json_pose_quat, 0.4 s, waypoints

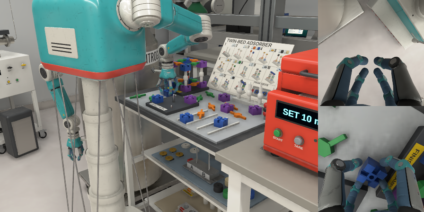R 427 -47 891, 0 1 -100, 80 -60 0, 49, tips 0 -31 123, 31 0 123, 0 31 122, -31 0 123. L 82 341 532, 0 0 -100, 0 -100 0, 20, tips 0 17 123, 17 0 123, 0 -17 123, -17 0 123. Base. Camera -755 -1005 1361, 71 62 -34, 64 -76 -4
{"right": {"position": [0.427, -0.047, 0.891], "rotation": [0.002, -0.894, -0.449, -0.001], "gripper": 0.049, "thumb": [0.000, -0.031, 0.123], "index": [0.031, 0.000, 0.123], "middle": [0.000, 0.031, 0.122], "ring": [-0.031, 0.000, 0.123]}, "left": {"position": [0.082, 0.341, 0.532], "rotation": [0.000, -1.000, 0.000, 0.001], "gripper": 0.020, "thumb": [0.000, 0.017, 0.123], "index": [0.017, 0.000, 0.123], "middle": [0.000, -0.017, 0.123], "ring": [-0.017, 0.000, 0.123]}, "base": [0.000, 0.000, 0.000]}

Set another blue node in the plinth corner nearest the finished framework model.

{"right": {"position": [0.427, -0.047, 0.892], "rotation": [0.003, -0.894, -0.449, -0.002], "gripper": 0.040, "thumb": [0.000, -0.026, 0.123], "index": [0.026, 0.000, 0.123], "middle": [0.000, 0.027, 0.122], "ring": [-0.026, 0.000, 0.123]}, "left": {"position": [0.081, 0.341, 0.533], "middle": [0.000, -0.016, 0.123]}, "base": [-0.001, 0.000, 0.000]}
